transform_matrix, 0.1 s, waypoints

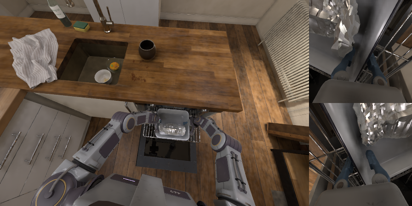R 418 -220 576, 2 30 -95, -10 95 29, 26. L 387 21 576, 11 -27 -96, -14 95 -29, 26. Base. Camera 215 12 1439, 35 8 -93, 21 -98 0
right matrix: -0.994 -0.103 0.021 0.418 -0.092 0.950 0.297 -0.220 -0.051 0.294 -0.955 0.576; gripper: 0.026
left matrix: -0.984 -0.141 0.105 0.387 -0.165 0.947 -0.274 0.021 -0.061 -0.287 -0.956 0.576; gripper: 0.026
base: 0.000 0.000 0.000

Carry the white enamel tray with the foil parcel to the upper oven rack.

right matrix: -0.995 -0.102 0.025 0.418 -0.090 0.951 0.295 -0.224 -0.054 0.291 -0.955 0.585; gripper: 0.036
left matrix: -0.984 -0.141 0.110 0.386 -0.166 0.948 -0.270 0.024 -0.066 -0.284 -0.957 0.585; gripper: 0.036
